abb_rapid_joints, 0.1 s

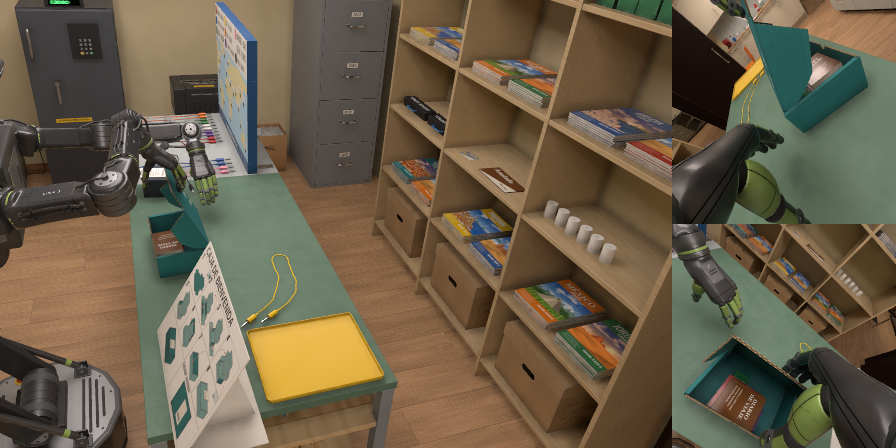R joints 101 19 -80 100 74 -96 77, 475 -7 1097, -14 0 -99, 99 2 -14, 80, tips 15 0 124, 21 94 125, 4 94 126, -13 95 122, -28 96 107. L joints 74 29 -60 43 103 -81 -82, 619 211 931, 9 -5 -99, -2 100 -5, 96, tips 15 12 123, 21 -106 124, 4 -106 125, -12 -107 122, -28 -102 103. Torso joints 426. Base. Camera 373 -1543 1899, 34 78 -52, 93 -36 7
T_ROB_R: MoveAbsJ [101.1,19.4,-80.4,100.2,73.8,-95.6,77.3], vmax, fine, tool0;
T_ROB_R: g_MoveTo 79.5;
T_ROB_R: Set_thumb [14.9,-0.1,124.2];
T_ROB_R: Set_index [20.6,94.4,125.2];
T_ROB_R: Set_middle [3.8,94.4,125.8];
T_ROB_R: Set_ring [-12.8,94.8,121.7];
T_ROB_R: Set_little [-27.6,95.8,106.7];
T_ROB_L: MoveAbsJ [73.6,28.6,-60.1,43.0,102.8,-81.4,-82.3], vmax, fine, tool0;
T_ROB_L: g_MoveTo 96.0;
T_ROB_L: Set_thumb [15.0,12.3,123.0];
T_ROB_L: Set_index [21.5,-105.6,124.3];
T_ROB_L: Set_middle [4.0,-106.5,125.3];
T_ROB_L: Set_ring [-12.5,-107.0,121.5];
T_ROB_L: Set_little [-27.7,-102.5,103.3];
Set_torso [425.8];
Set_base [0.0,0.0,0.0];

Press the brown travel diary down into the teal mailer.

T_ROB_R: MoveAbsJ [101.4,18.8,-80.0,96.5,74.1,-95.0,74.4], vmax, fine, tool0;
T_ROB_R: g_MoveTo 78.9;
T_ROB_R: Set_thumb [14.9,-0.3,124.2];
T_ROB_R: Set_index [20.4,93.6,125.2];
T_ROB_R: Set_middle [3.9,93.7,125.9];
T_ROB_R: Set_ring [-12.8,95.0,121.7];
T_ROB_R: Set_little [-27.5,95.7,106.8];
T_ROB_L: MoveAbsJ [73.6,28.7,-60.1,43.1,102.8,-81.4,-82.2], vmax, fine, tool0;
T_ROB_L: g_MoveTo 95.5;
T_ROB_L: Set_thumb [15.1,11.9,123.2];
T_ROB_L: Set_index [21.4,-105.8,124.3];
T_ROB_L: Set_middle [3.6,-106.7,125.7];
T_ROB_L: Set_ring [-12.6,-107.6,121.4];
T_ROB_L: Set_little [-28.4,-105.0,101.6];
Set_base [0.1,0.0,0.0];
